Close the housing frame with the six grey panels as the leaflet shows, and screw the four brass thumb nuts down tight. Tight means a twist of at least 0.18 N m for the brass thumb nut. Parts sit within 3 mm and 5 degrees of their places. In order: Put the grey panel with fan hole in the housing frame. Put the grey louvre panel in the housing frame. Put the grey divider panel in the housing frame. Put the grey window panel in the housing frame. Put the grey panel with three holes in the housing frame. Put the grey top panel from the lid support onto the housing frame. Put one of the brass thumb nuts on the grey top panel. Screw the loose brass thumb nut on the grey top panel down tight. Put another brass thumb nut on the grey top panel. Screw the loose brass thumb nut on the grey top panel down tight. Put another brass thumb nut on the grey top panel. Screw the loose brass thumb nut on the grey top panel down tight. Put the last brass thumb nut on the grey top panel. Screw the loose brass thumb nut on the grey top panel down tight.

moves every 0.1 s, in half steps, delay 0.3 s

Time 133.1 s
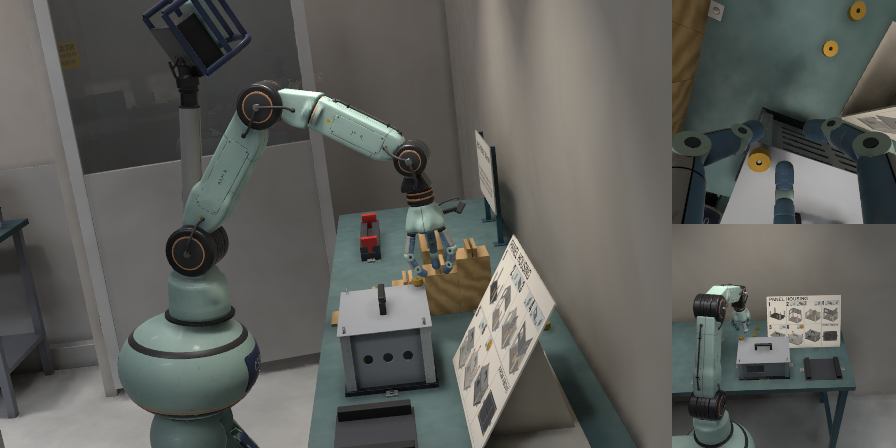C513 R537643721511599497489498401041t500472646i525514646m476515646e455543744

R556550476487410509500
R547550477489412516500
R538548481493418519500
R528542484497428518500
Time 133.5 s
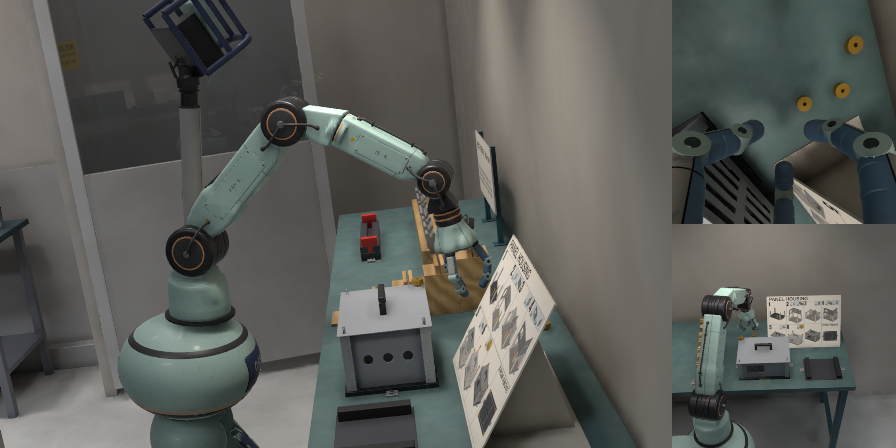C513 R553654715518598496553487416042t500471646i525515646m475514646e468554739

R520540487500442514500
R515538490502456511500
R510532496502472506500
R504524500499488503500
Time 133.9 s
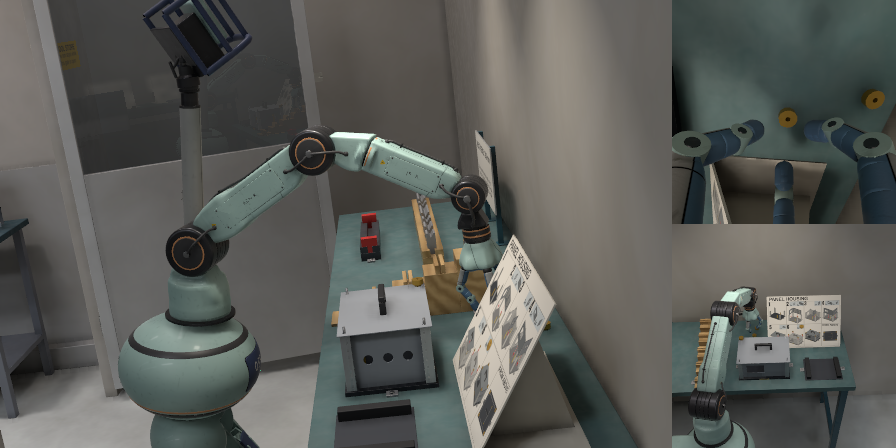C513 R562664710506600498593494464042t500471646i525515646m475515646e480572735

R500512500
R500502500500500500500
hold
hold
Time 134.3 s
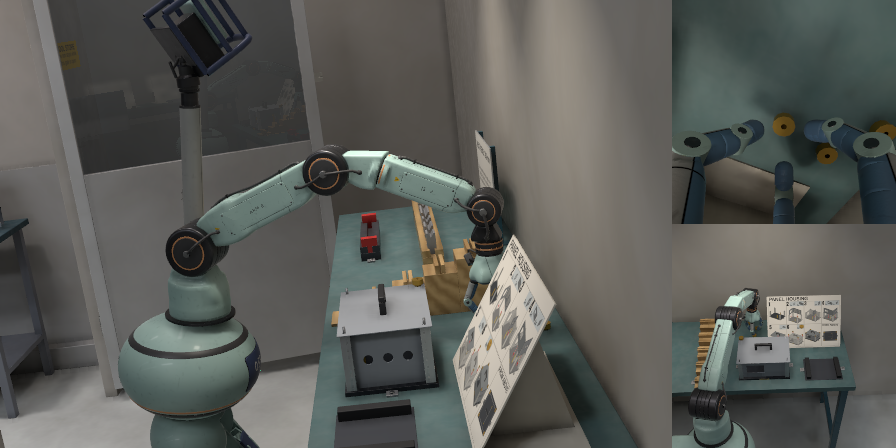C513 R564671709500600500599500487042t500471646i525515646m475515646e485582733

R500512500500504500500
R499526498502508499500i500499500
R499532498t500503499i495497498m504497499
R500532500500502500500t500501500i499499500m502499500
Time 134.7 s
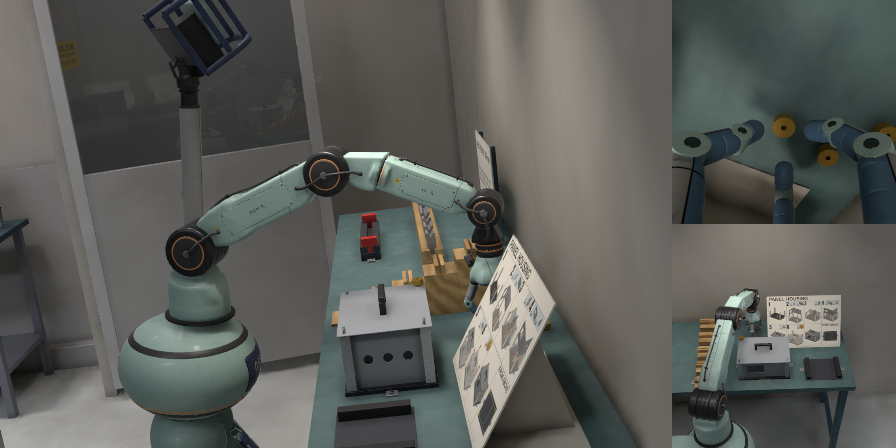C513 R564671709500600500599500487042t500471646i525515646m475515646e485582733

R501526502t500503499i496498499m503498499
R500518500t500498501i502501501m499501501
Rt500502499i497498499m503498499
Rt500498501i501501501m499501501
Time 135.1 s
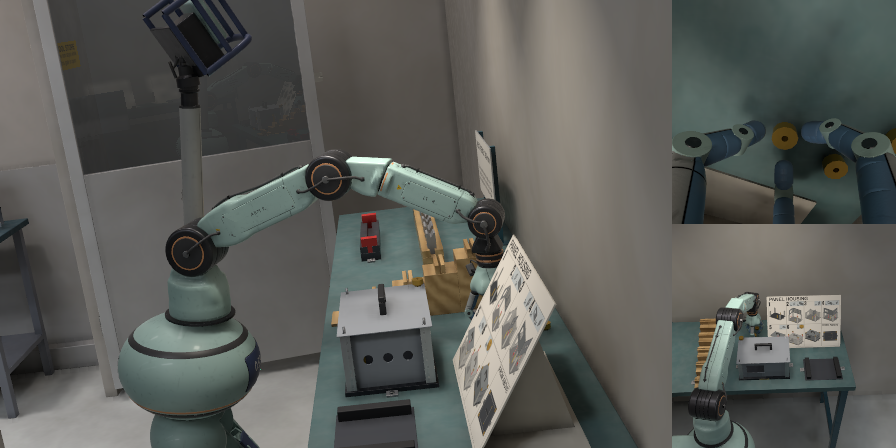C513 R564678709500600500599500483037t500473646i522513646m477513646e487585732

R500500500t500500501i501501501
Rt500503501i497498501m503499501
Rt500505500
Rt500506500i496497500m504497500
